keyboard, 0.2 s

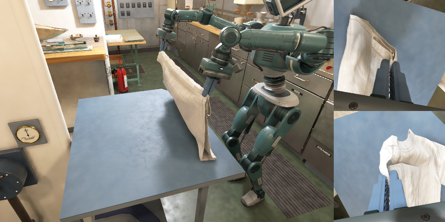R -30 341 1272, -26 96 -8, 92 27 28, 4. L 146 339 678, -28 96 -7, -92 -28 -27, 4. Base. Camera 1490, 0 52 85, 100 0 0

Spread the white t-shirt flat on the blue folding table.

R> d10 r1 w2 z2 L> d9 r1 w2 x4 B 9 0 0.0
